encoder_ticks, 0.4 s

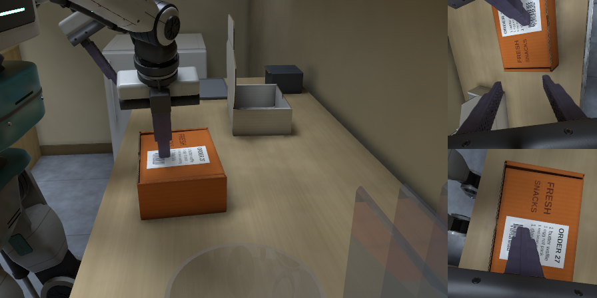R joints 116 35 -124 111 -63 49 -40, 412 -75 87, -3 34 -94, 99 14 2, 0. L joints 110 15 -88 130 -96 99 32, 358 38 194, 50 6 -86, -86 -12 -50, 70. Torso joints 369. Base. Camera 503 -768 401, 3 91 -41, 100 -3 0
3364,2451,632,3307,1334,2606,1596,0,3302,2219,1042,3530,952,3169,2412,70,369,0,0,2048

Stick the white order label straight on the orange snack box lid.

3405,2492,667,3308,1382,2683,1573,22,3305,2222,1045,3533,962,3175,2412,70,369,0,0,2048
